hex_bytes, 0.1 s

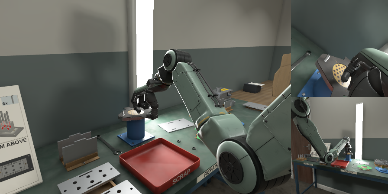R -5 282 687, -4 100 6, -65 -7 76, 25, tips 22 26 129, 22 87 130, 8 52 90, -14 48 80. Base. Camera 396, 0 28 96, 100 0 0

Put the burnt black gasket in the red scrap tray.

7FC7FA80A800800800C79800800800800800800800800800800800800800800800
